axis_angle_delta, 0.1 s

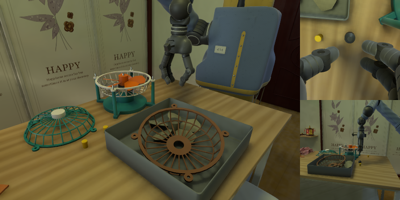R 631 -90 132, 0 -1 -100, -13 -99 1, 35, tips 0 -29 177, 15 28 178, -15 28 178. Base. Camera 1295 236 384, -75 -51 -43, -56 83 -1

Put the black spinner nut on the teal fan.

position: -0.1 0.3 -4.2; rotation: 0.53 -0.24 0.82 0.9; gripper: 3.5; thumb: 0.0 0.0 0.0; index: 0.0 0.0 0.0; middle: 0.0 0.0 0.0
base: 0.0 0.0 0.0
